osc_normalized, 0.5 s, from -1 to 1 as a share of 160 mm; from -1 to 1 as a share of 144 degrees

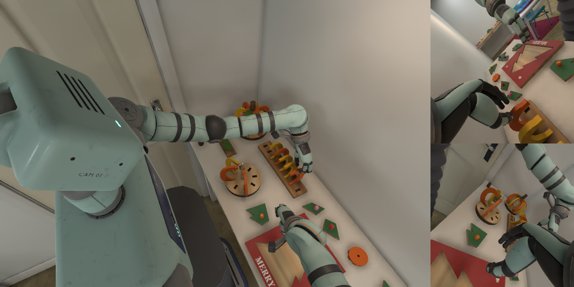R 359 -67 152, 0 0 -100, 34 94 0, 42, tips 13 12 105, 18 66 105, 3 67 105. L 536 78 148, -1 0 -100, 1 100 0, 15, tips 12 -26 104, 20 -53 105, 5 -53 105. Base. Camera 132 -233 936, 17 57 -80, 91 -41 -10

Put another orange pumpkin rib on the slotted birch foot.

[-0.002, 0.001, 0.001, 0.000, 0.000, 0.000, -0.04, 0.000, 0.000, 0.000, 0.000, 0.000, 0.000, 0.000, 0.000, 0.000, -0.003, 0.002, 0.002, 0.000, 0.000, 0.000, 0.62, 0.000, 0.000, 0.000, 0.000, 0.000, 0.000, 0.000, 0.000, 0.000, 0.000, 0.000, 0.000]
